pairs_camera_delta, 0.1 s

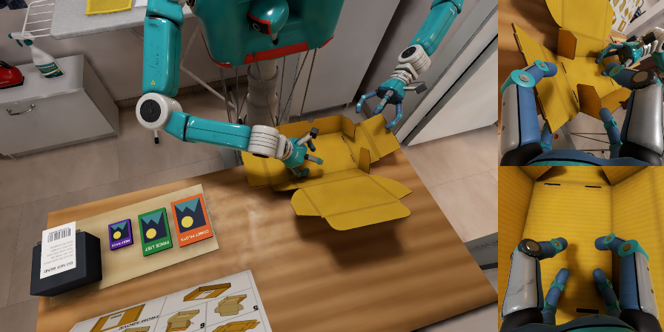R 182 -20 787, 69 18 70, -28 96 3, 50, tips 0 -31 123, 32 0 123, 0 32 123, -32 0 123. L 376 -147 787, -59 81 -2, -25 -20 -95, 83, tips 0 47 123, 46 0 123, 0 -50 123, -46 0 123. Base. Camera 708, -1 -49 -87

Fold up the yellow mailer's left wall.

R: position x=-3 y=+6 z=+14 rotation rx=+0.4 ry=-0.6 rz=+0.2 grip=+9 thumb thumb_x=+0 thumb_y=+0 thumb_z=+0 index index_x=+0 index_y=+0 index_z=+0 middle middle_x=+0 middle_y=+8 middle_z=+2 ring ring_x=-31 ring_y=+0 ring_z=+1 | L: position x=-24 y=-7 z=-29 rotation rx=+2.8 ry=+9.0 rz=+9.8 grip=-15 thumb thumb_x=+0 thumb_y=+0 thumb_z=+0 index index_x=+0 index_y=+0 index_z=+0 middle middle_x=+0 middle_y=+7 middle_z=+0 ring ring_x=+0 ring_y=+0 ring_z=+0 | base forward=+0 left=+0 turn_left=+0.0
